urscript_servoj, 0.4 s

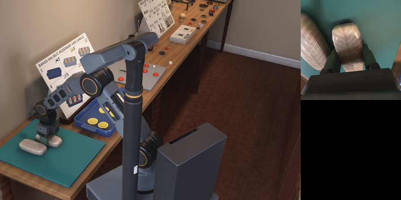R joints -22 36 99 0 41 -4, 515 183 911, 6 3 -100, 44 -90 0, 51. Torso joints 517. Base. Camera -683 676 1993, 61 -56 -56, -64 -76 6
servoj([-0.3826, 0.6353, 1.7242, 0.0033, 0.7141, -0.0715])
rq_move(117)
set_torso([0.517])
set_base([0.000, 0.000, 0.0000])

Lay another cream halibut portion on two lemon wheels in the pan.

servoj([-0.3772, 0.5738, 1.7250, 0.0045, 0.7746, -0.0776])
rq_move(141)
set_base([0.000, 0.000, 0.0004])
